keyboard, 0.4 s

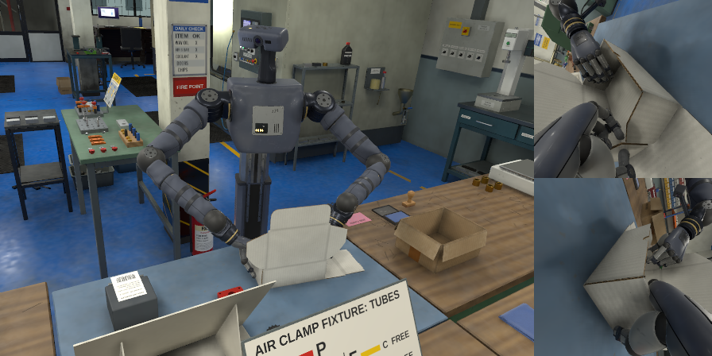R 18 831 1081, 26 83 -49, 93 -8 35, 4, tips 14 38 123, 22 57 124, 4 58 124, -12 59 121, -28 60 109. L 232 815 1141, 11 93 -35, 95 0 31, 6, tips 17 -31 105, 18 -61 108, 7 -44 63, -10 -42 58, -22 -40 52. Base. Camera 851, 3 41 91, 100 -6 0

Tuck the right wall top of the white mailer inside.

R> x4 thumb -2 -13 8 index 1 8 3 middle 0 2 2 ring 0 1 0 L> r1 x1 thumb 0 -3 1 index 0 1 -1 middle -1 -1 11 ring 0 -1 6 little 0 -1 3
